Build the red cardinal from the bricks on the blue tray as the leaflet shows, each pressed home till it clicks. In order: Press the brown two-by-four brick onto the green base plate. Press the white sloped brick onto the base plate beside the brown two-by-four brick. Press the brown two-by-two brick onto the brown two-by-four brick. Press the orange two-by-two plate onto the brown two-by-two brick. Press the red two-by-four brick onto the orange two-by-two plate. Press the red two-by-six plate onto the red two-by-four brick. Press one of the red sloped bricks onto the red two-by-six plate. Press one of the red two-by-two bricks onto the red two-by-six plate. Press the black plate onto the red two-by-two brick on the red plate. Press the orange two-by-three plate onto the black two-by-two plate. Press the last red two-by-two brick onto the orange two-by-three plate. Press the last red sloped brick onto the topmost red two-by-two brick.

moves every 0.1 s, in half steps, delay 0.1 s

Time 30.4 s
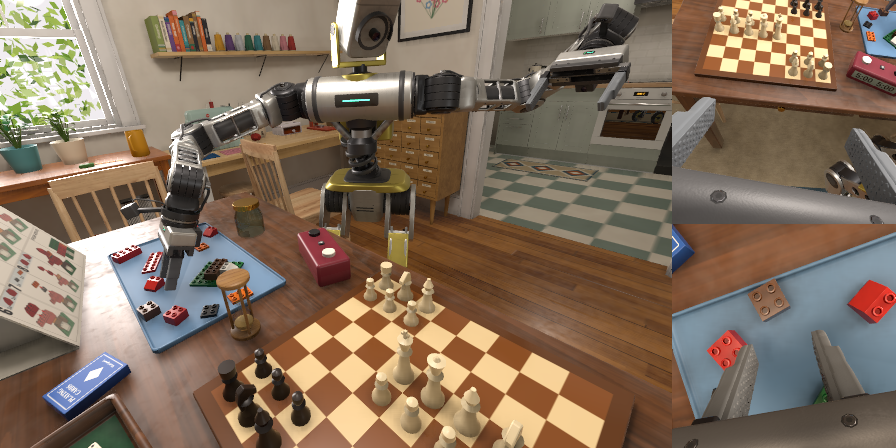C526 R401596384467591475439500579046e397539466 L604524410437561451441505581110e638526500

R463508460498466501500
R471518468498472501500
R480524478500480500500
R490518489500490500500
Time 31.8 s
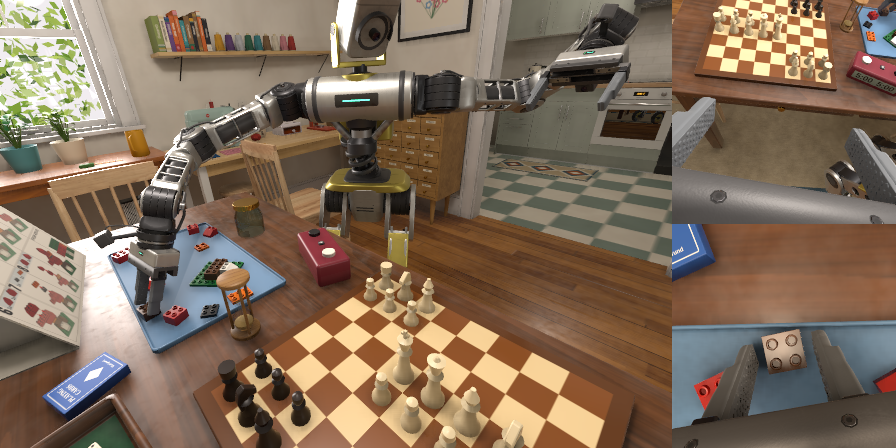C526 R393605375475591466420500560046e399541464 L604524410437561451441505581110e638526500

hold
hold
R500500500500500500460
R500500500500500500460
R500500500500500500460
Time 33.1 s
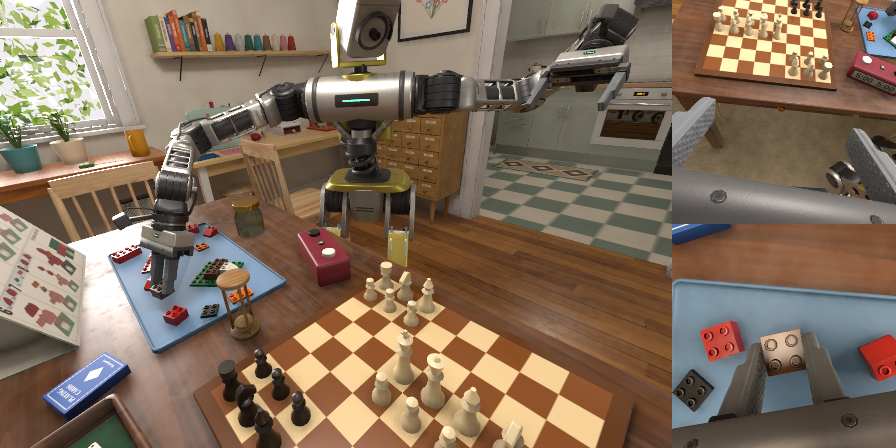C526 R400599385480590462412500547030e393539473 L604524410437561451441505581110e638526500

R552484570502466499500
R552486570502466499500
R551490568502468499500
R547496564500470500500
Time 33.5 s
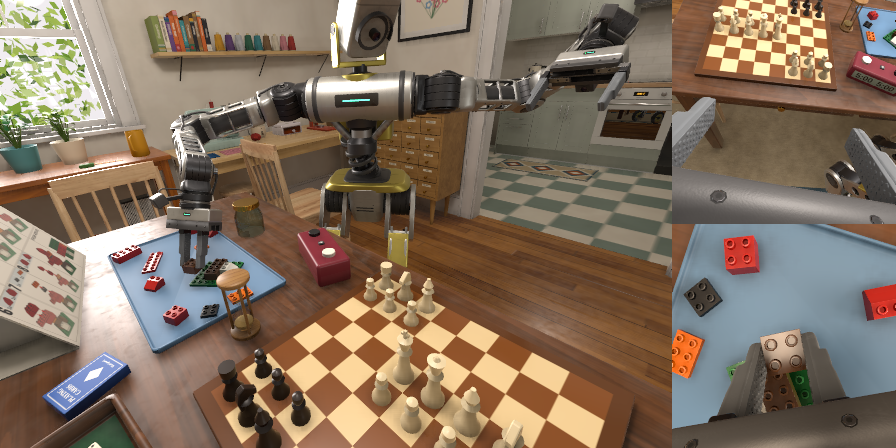C526 R411595400489591459403499524030e388535486 L604524410437561451441505581110e638526500

R534510546500478500500
R519522524501488497500
R508518507
R501506502
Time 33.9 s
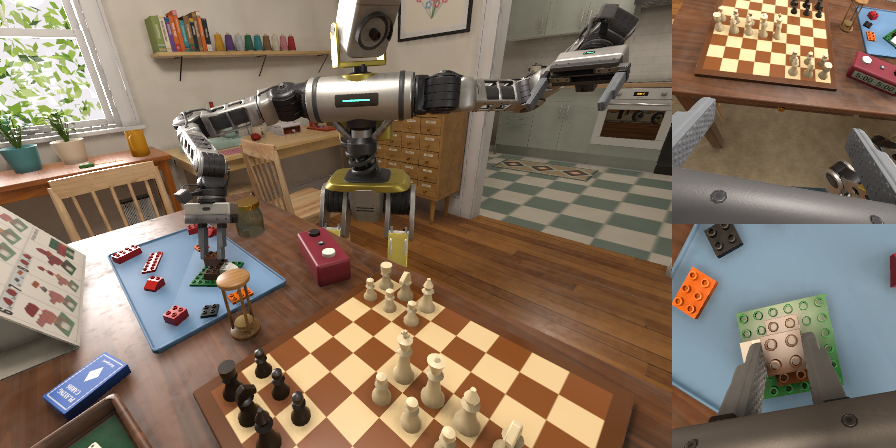C526 R418598408496591458401500510030e386533493 L604524410437561451441505581110e638526500

hold
hold
R500502500
R498506501
R500508500
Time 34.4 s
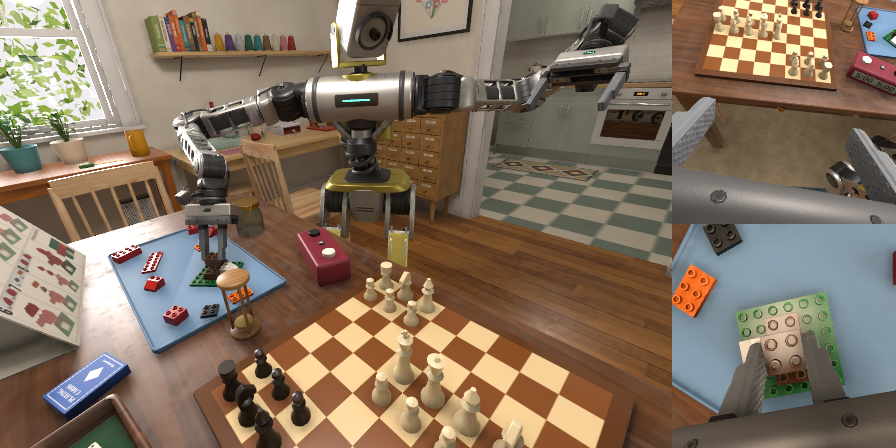C526 R418598408496591458401500510030e386534494 L604524410437561451441505581110e638526500

R500508500
R500512500
R500518500501500502500
R500528500503500501500
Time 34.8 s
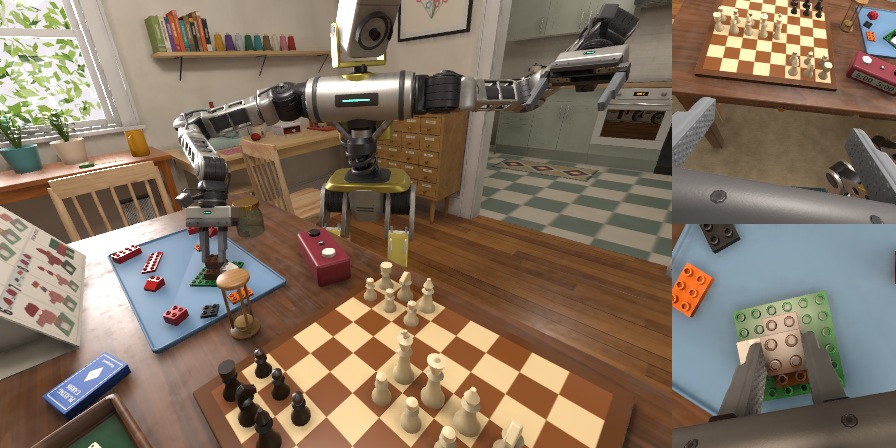C526 R418600408496590458401500510030e386534494 L604524410437561451441505581110e638526500

R501534502504500500500
R499534503
R499532503
R501520502504500498500
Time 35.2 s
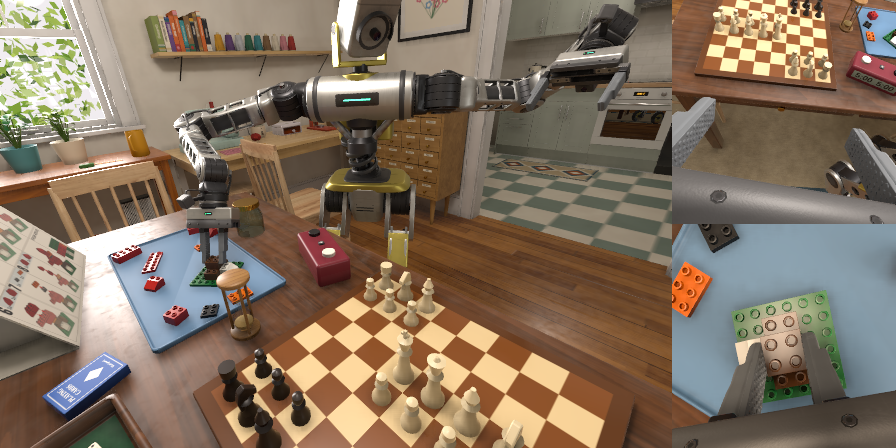C526 R418600408495590457401500510030e387535493 L605524411437561451441505581110e638526500

R500510500502500499500
R500506500
hold
hold
R500506500502500499516
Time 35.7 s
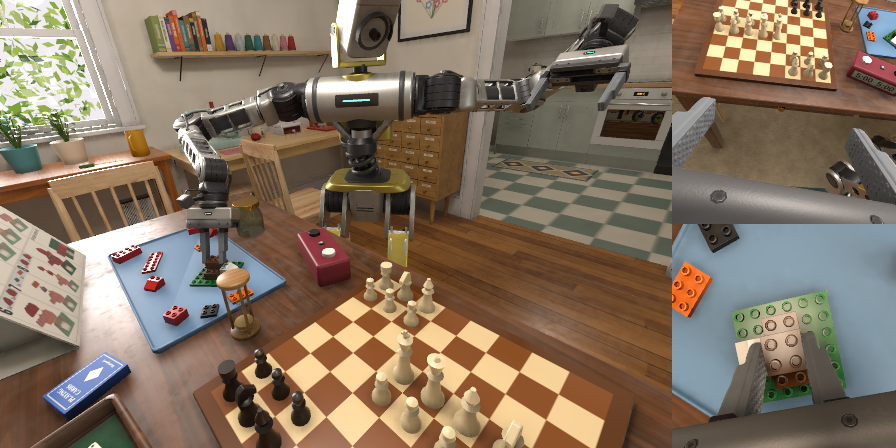C526 R418600408495590457401500510030e387535493 L604524410437561451441505581110e638526500

hold
hold
hold
R503490501
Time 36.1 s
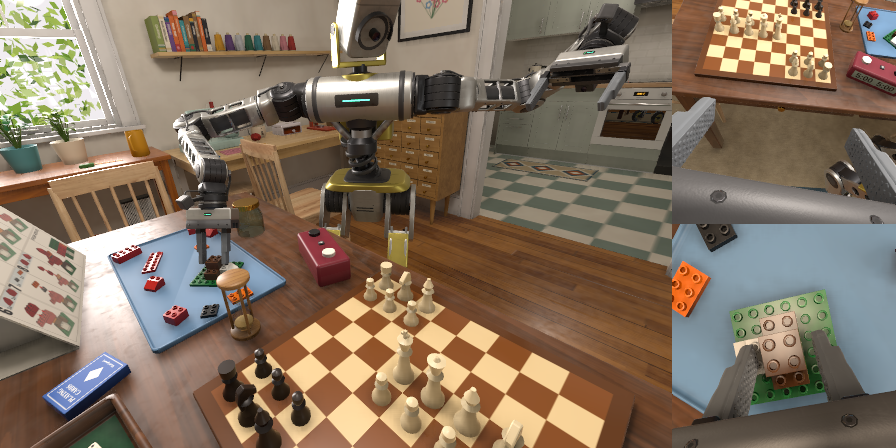C526 R417601408495591458401500510046e387535493 L604524410437561451441505581110e638526500

R501468502
R487460515503508501500
R471474541508522498500
R461490557510532497500
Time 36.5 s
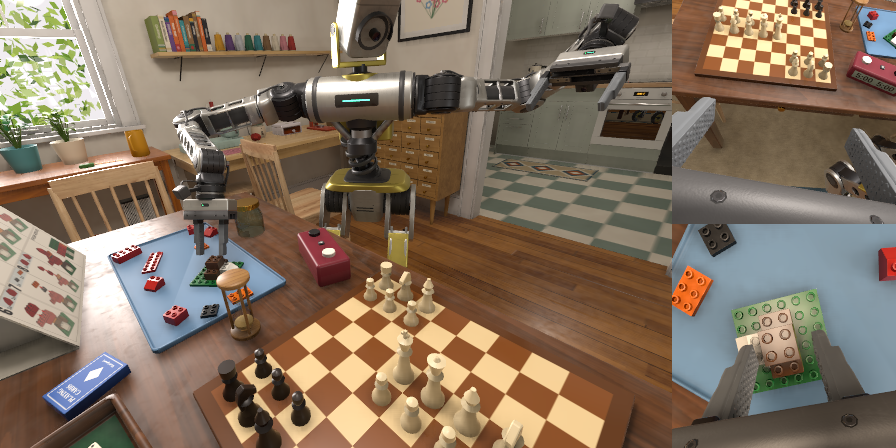C526 R416595411494591460401500515046e386533495 L604524410437561451441505581110e638526500

R458500561512534497500
R458504561512532497500
R457508561512532497500
R457510561511534495500
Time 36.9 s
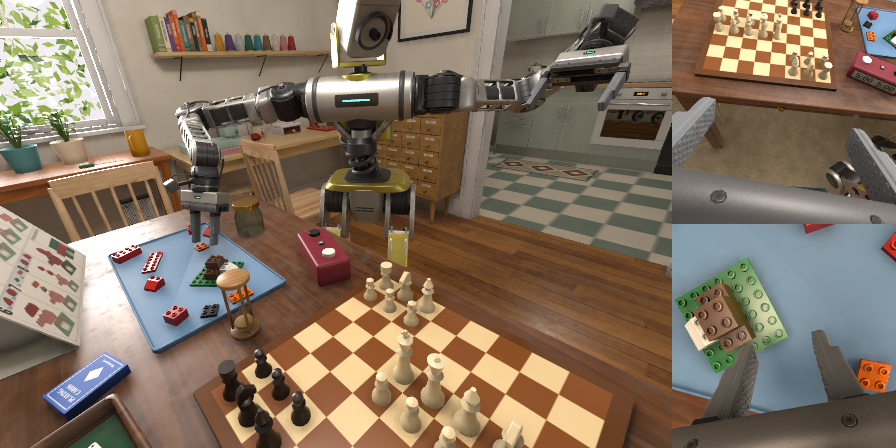C526 R406595425487595470408500539046e385528504 L604524410437561451441505581110e638526500

R458510563511534495500
R458514561511532495500
R458522561510532493500
R466532548506526495500
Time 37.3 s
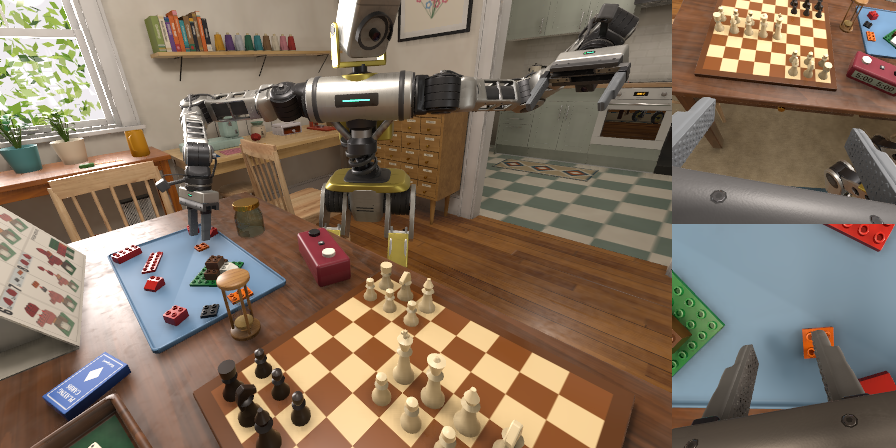C526 R397598438485597481421500561046e385522513 L604524410437561451441505581110e638526500

R480540528504514498500
R494534510502506499500
R499516503
hold
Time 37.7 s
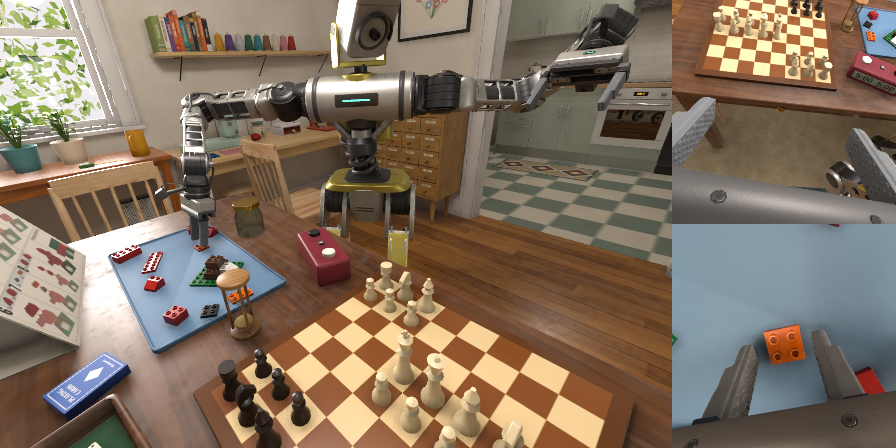C526 R393605444486598485428500569046e386521516 L604524410437561451441505581110e638526500

hold
hold
R500508500
R501516497
R502520499
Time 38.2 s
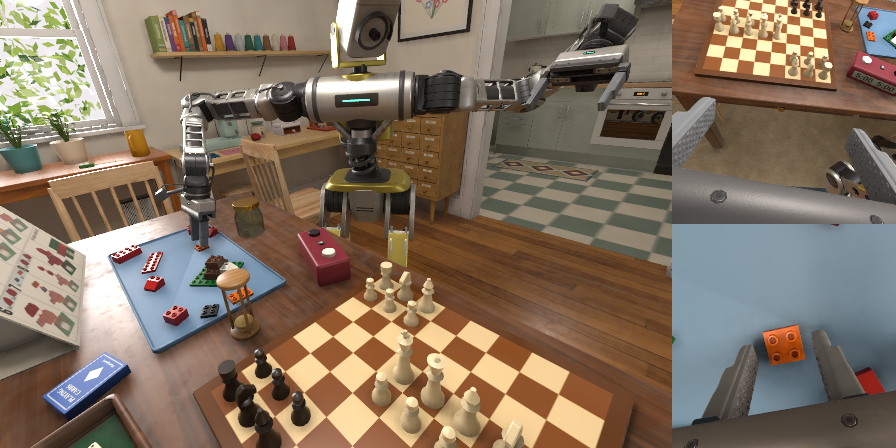C526 R393605444486598485428500569046e386521516 L604524410437561451441505581110e638526500

R500516500
R500510500
hold
hold
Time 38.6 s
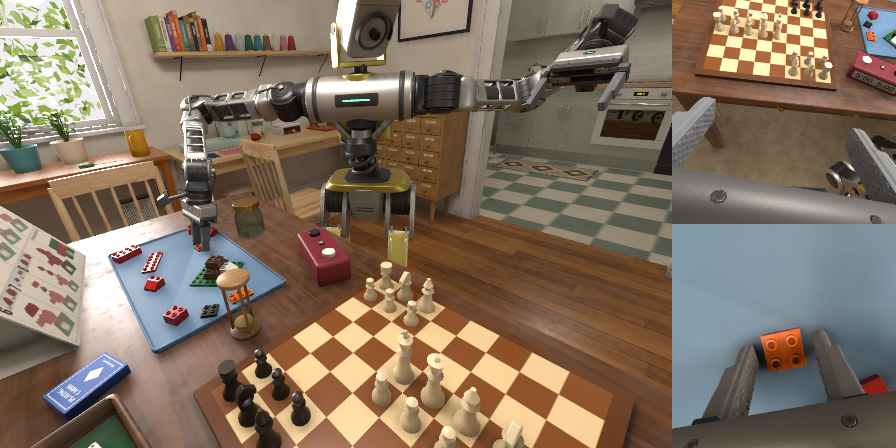C526 R394609444486598485428500569046e386523514 L604524410437561451441505581110e638526500

R500500500500500500460
R500500500500500500460
R500500500500500500460
R500500500500500500490
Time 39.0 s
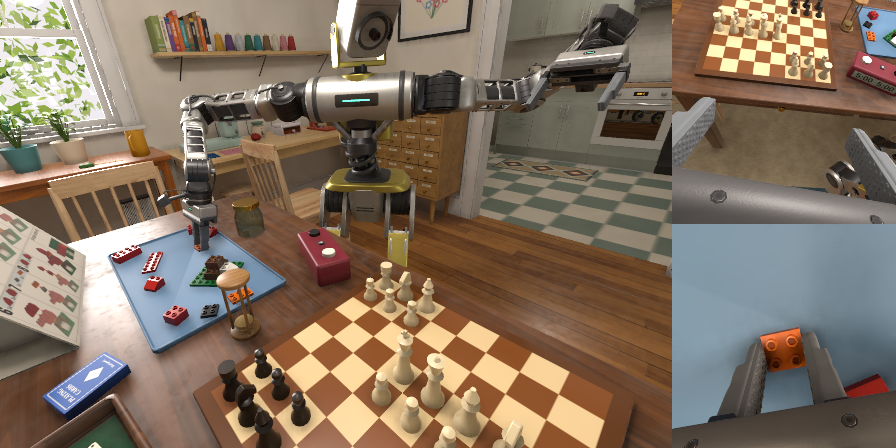C526 R394609444486598485428500569031e386523514 L604524410437561451441505581110e638526500

R500496500500500500490
R499478498500500500490
R502456495500498500500
R516446479500488500500
R529446459500478500500
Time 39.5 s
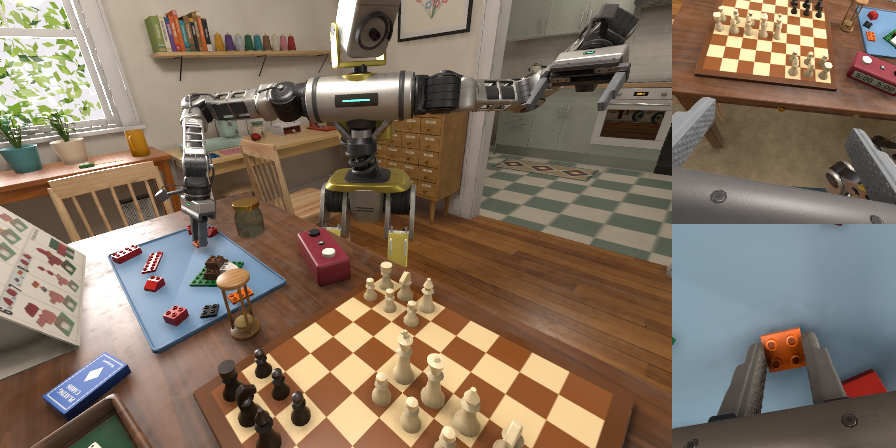C526 R394604443486598485427500569031e386521516 L604524410437561451441505581110e638526500

R538460446500470500500
R542474439500466500500
R542484437500466500500
R542486437500468500500e500524440
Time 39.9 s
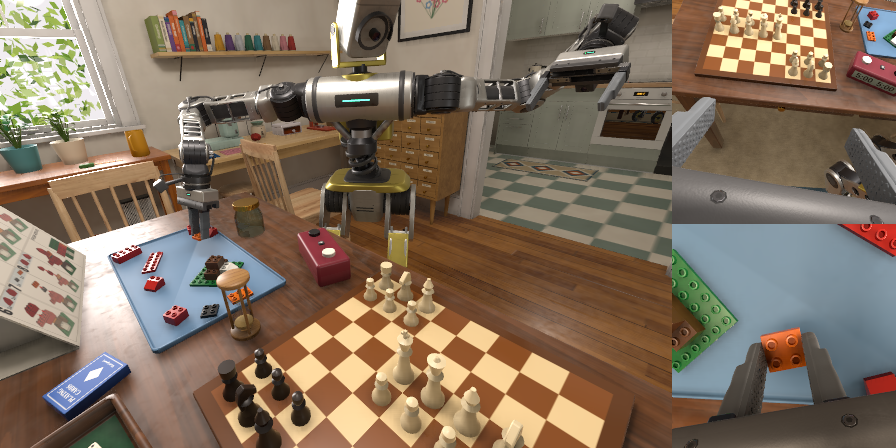C526 R401595432489598482414500552031e385525509 L604524410437561451441505581110e638526500

R543490439500466500500e503520438
R543492439500466500500e507520437
R543496439500466500500e509520437
R541498442498468501500e511516441
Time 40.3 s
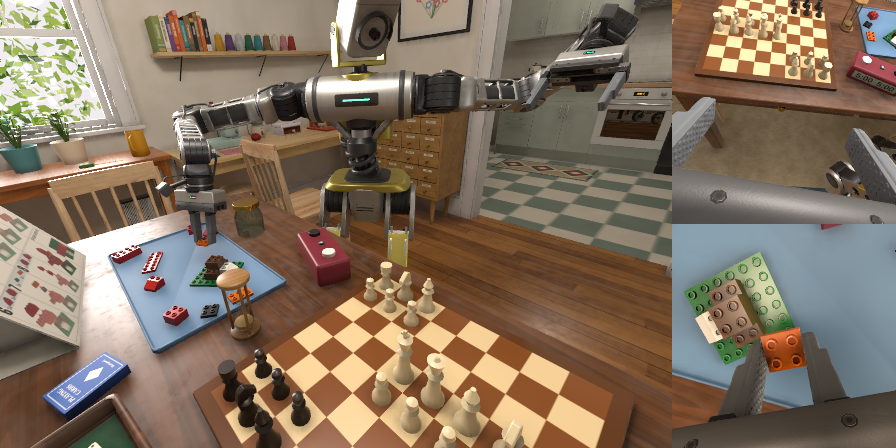C526 R411592419494598480404500528031e386530495 L604524410437561451441505581110e638526500

R529512459497478499500
R517522476499488498500
R508518489500494500500
hold
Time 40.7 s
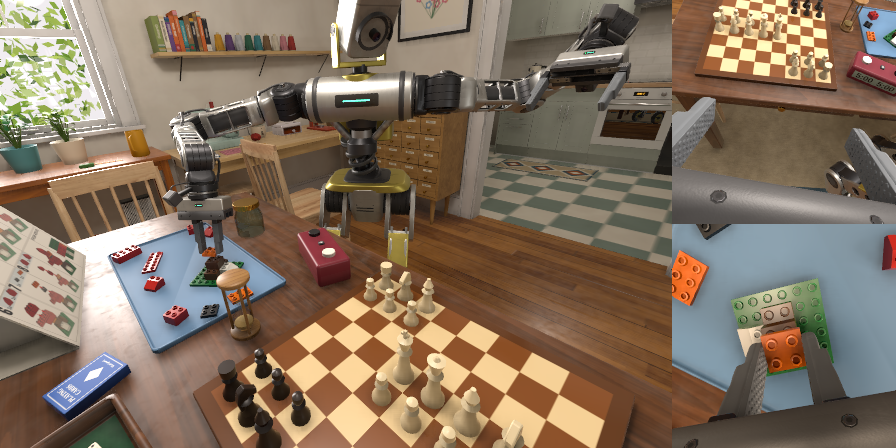C526 R417594409498598479401500511031e388534485 L604524410437561451441505581110e638526500

hold
hold
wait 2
R498502501
R498506501
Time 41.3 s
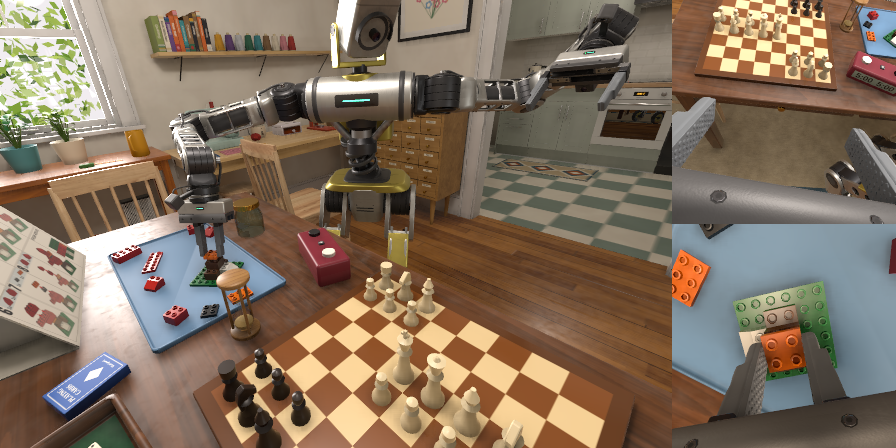C526 R418595409498598479401500510031e388534485 L604524410437561451441505581110e638526500

R500508500
R502508499
R500512500
R500518500
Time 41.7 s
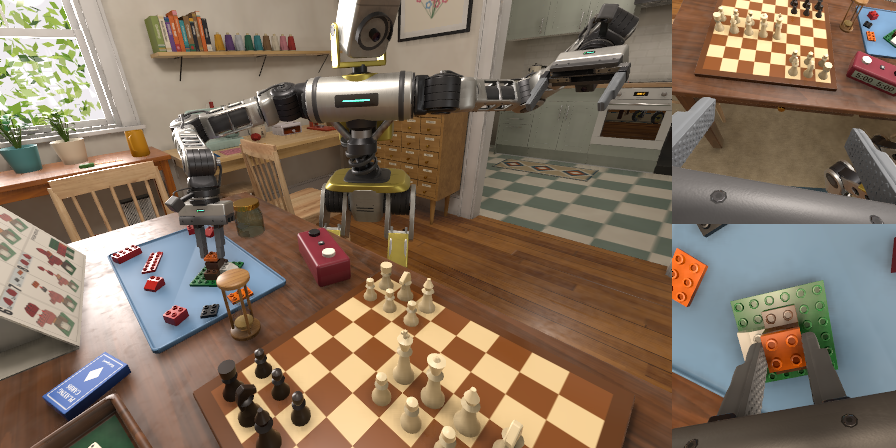C526 R418597409498598479401500510031e388535485 L604524410437561451441505581110e638526500

R500528500502502499500
R500534500
R500534500
hold
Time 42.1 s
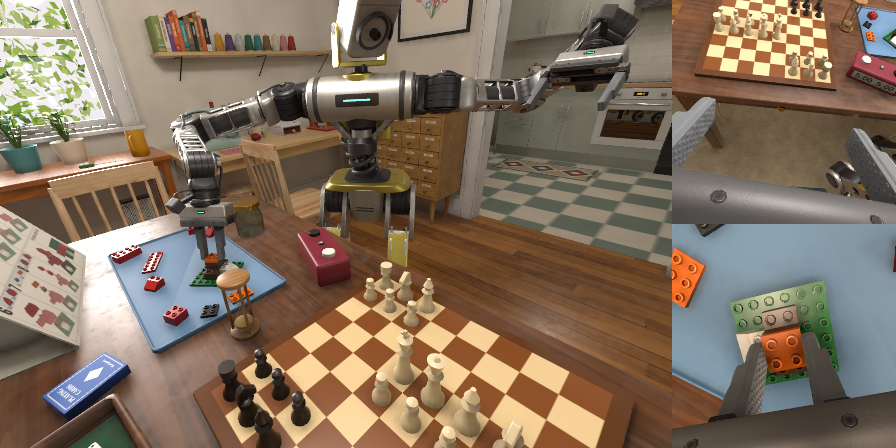C526 R418598409498598479401500511031e388535485 L605524411437561451441505581110e638526500

R498524501
R498514501
R500512500
hold
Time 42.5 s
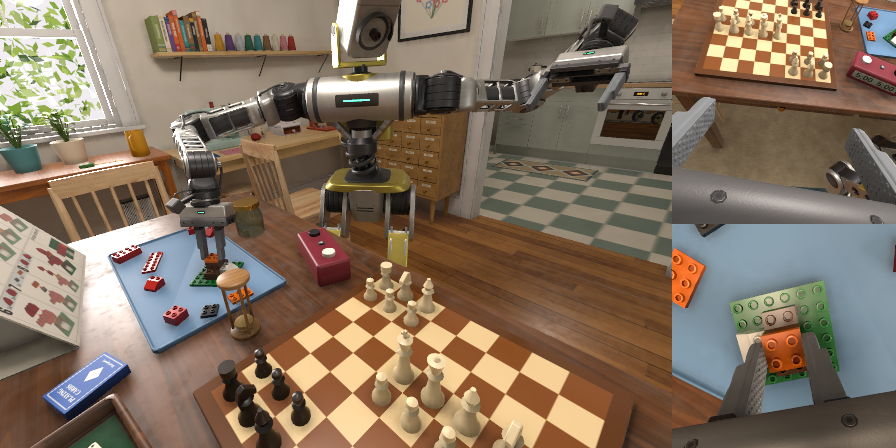C526 R418598409497598479401500511031e388535485 L605525410437561451441505581110e638526500

hold
hold
R500512500502500499515
hold
hold
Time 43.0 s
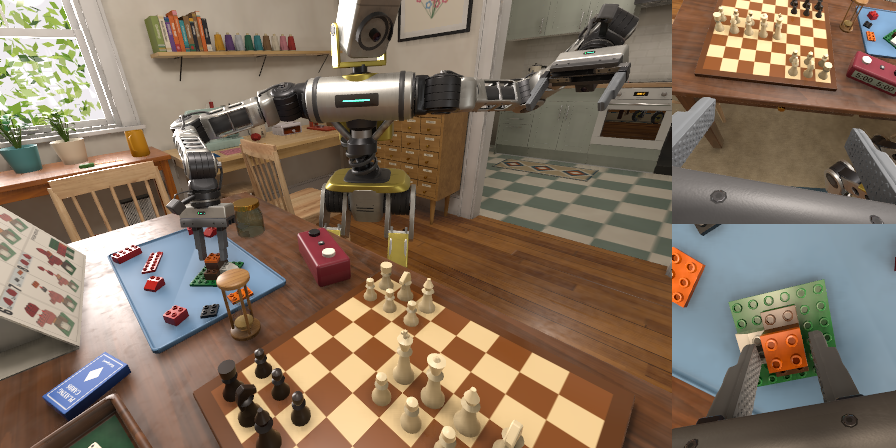C526 R418599409498598479401500511046e388535485 L604524410437561451441505581110e638526500

hold
R498486501
R496464502
R479456508498504501500
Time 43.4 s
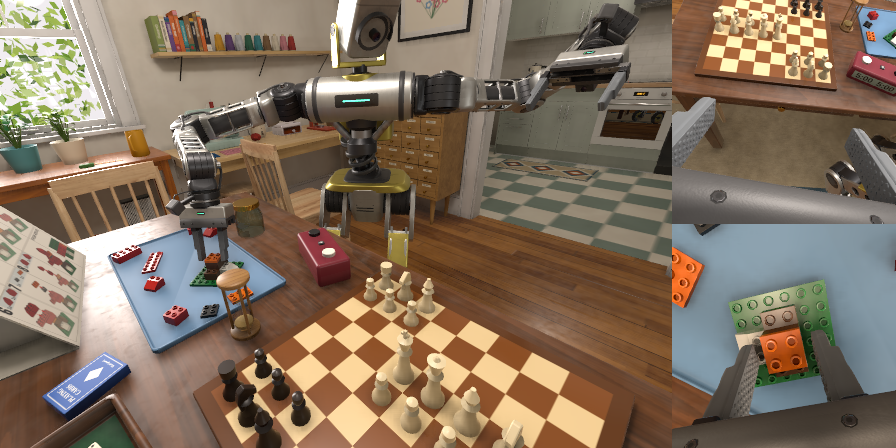C526 R417597409498598480401500511046e388535485 L604524410437561451441505581110e638526500

R447466519496508500500
R418482529494512501500
R408496534492514502500
R407504532492514502500
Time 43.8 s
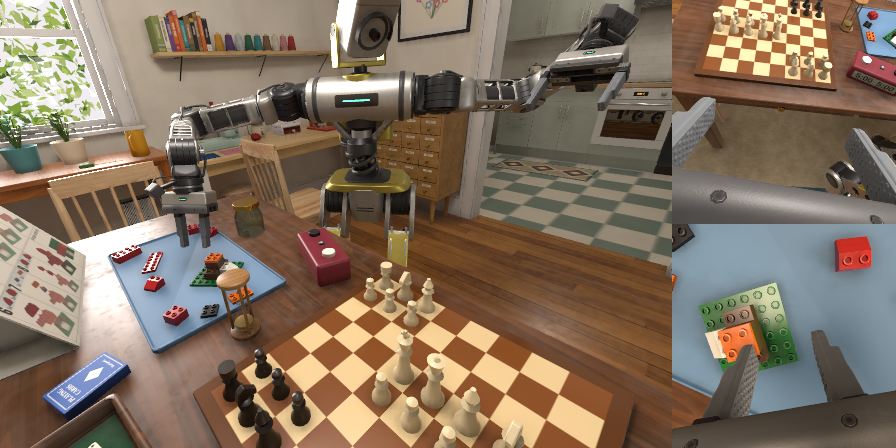C526 R405591414496597476402500518046e386531493 L604524410437561451441505581110e638526500

R407506532492514502500
R408508534492514502500
R406510535492514502500
R406512535493514504500
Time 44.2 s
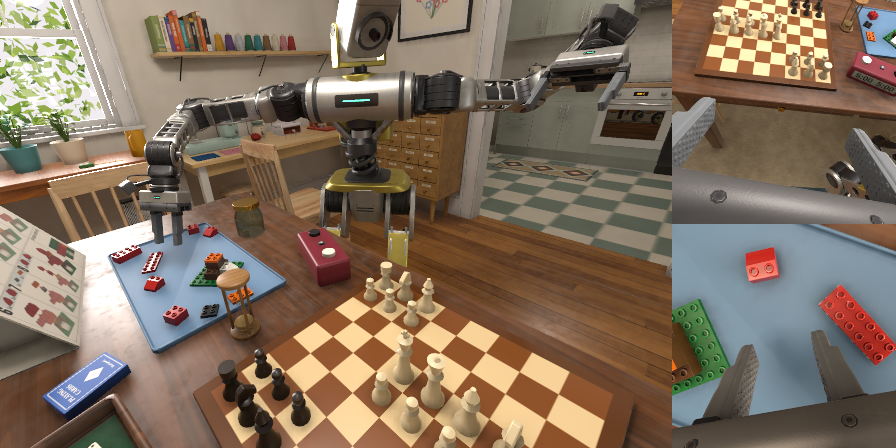C526 R384592421492595471404500528046e385526506 L604524410437561451441505581110e638526500

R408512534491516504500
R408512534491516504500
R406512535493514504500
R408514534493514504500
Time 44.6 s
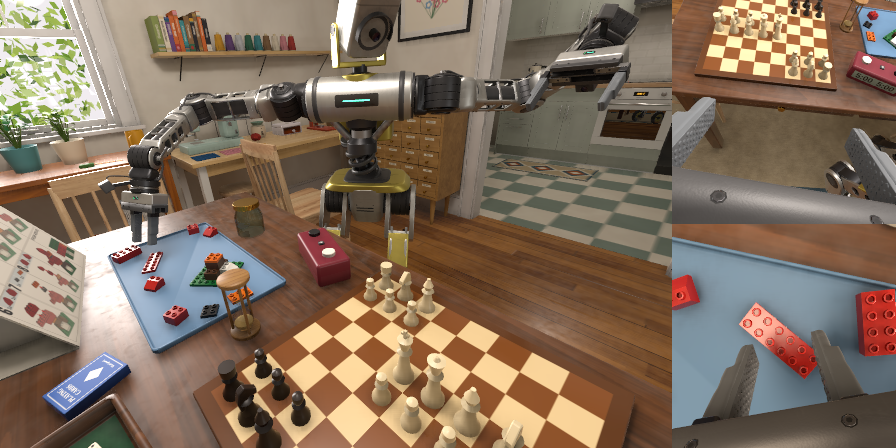C526 R363595429486593466408500539046e386522514 L604524410437561451441505581110e638526500

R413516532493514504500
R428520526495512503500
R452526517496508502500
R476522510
